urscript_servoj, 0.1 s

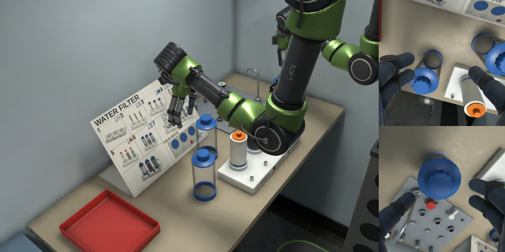R joints 18 -9 114 -19 -75 -151, 414 -362 1021, -9 3 -100, -67 73 8, 65, tips 0 -42 145, 12 41 147, -12 41 147. L joints 0 2 110 35 -100 109, 486 170 1066, 4 9 -100, 17 -98 -8, 66, tips 0 42 146, 12 -41 147, -12 -41 147. Torso joints 833. Base. Camera -190 897 1774, 53 -59 -60, -77 -63 -6
servoj([0.3055, -0.1585, 1.9875, -0.3349, -1.3069, -2.6359]) # right
rq_move(123) # right
set_thumb([0.000, -0.042, 0.145]) # right
set_index([0.012, 0.041, 0.147]) # right
set_middle([-0.012, 0.041, 0.147]) # right
servoj([-0.0027, 0.0382, 1.9138, 0.6092, -1.7467, 1.8938]) # left
rq_move(122) # left
set_thumb([0.000, 0.042, 0.146]) # left
set_index([0.012, -0.041, 0.147]) # left
set_middle([-0.012, -0.041, 0.147]) # left
set_torso([0.833])
set_base([0.000, 0.000, 0.0000])

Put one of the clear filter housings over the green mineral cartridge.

servoj([0.3109, -0.1546, 1.9814, -0.3361, -1.3024, -2.6411]) # right
rq_move(122) # right
set_thumb([0.000, -0.041, 0.145]) # right
set_index([0.012, 0.042, 0.146]) # right
set_middle([-0.012, 0.041, 0.146]) # right
set_index([0.012, -0.042, 0.147]) # left
set_base([0.000, 0.000, 0.0001])
